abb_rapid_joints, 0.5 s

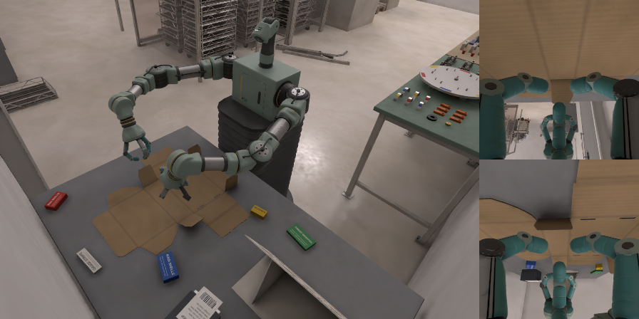R joints 89 26 -88 60 -92 87 36, 640 -106 105, 2 50 -87, -85 46 25, 32, tips 0 -24 133, 21 12 133, -20 12 133. L joints 80 20 -63 51 -119 106 23, 649 96 103, -2 -50 -86, 88 40 -25, 32, tips 0 24 133, 21 -12 133, -21 -12 132. Torso joints 288. Base. Camera 1033 838 976, -54 -51 -67, -72 69 5
T_ROB_R: MoveAbsJ [89.5,26.4,-88.5,60.0,-91.7,87.3,36.4], vmax, fine, tool0;
T_ROB_R: g_MoveTo 32.2;
T_ROB_R: Set_thumb [0.0,-24.1,132.9];
T_ROB_R: Set_index [21.2,11.8,133.1];
T_ROB_R: Set_middle [-20.4,12.4,132.8];
T_ROB_L: MoveAbsJ [80.3,19.8,-63.5,51.3,-118.9,106.4,23.3], vmax, fine, tool0;
T_ROB_L: g_MoveTo 31.7;
T_ROB_L: Set_thumb [0.0,24.0,132.9];
T_ROB_L: Set_index [20.8,-11.5,132.9];
T_ROB_L: Set_middle [-20.6,-11.7,132.3];
Set_torso [287.7];
Set_base [0.0,0.0,0.0];

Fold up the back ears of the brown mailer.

T_ROB_R: MoveAbsJ [83.8,25.1,-85.3,50.9,-86.5,87.2,23.4], vmax, fine, tool0;
T_ROB_R: g_MoveTo 32.5;
T_ROB_R: Set_thumb [0.0,-24.3,132.9];
T_ROB_R: Set_index [20.9,12.5,133.5];
T_ROB_R: Set_middle [-20.8,11.9,132.5];
T_ROB_L: MoveAbsJ [78.4,28.4,-62.6,49.0,-118.8,109.6,12.2], vmax, fine, tool0;
T_ROB_L: Set_thumb [0.0,24.1,132.9];
T_ROB_L: Set_index [20.9,-11.5,132.8];
T_ROB_L: Set_middle [-20.7,-11.8,132.2];
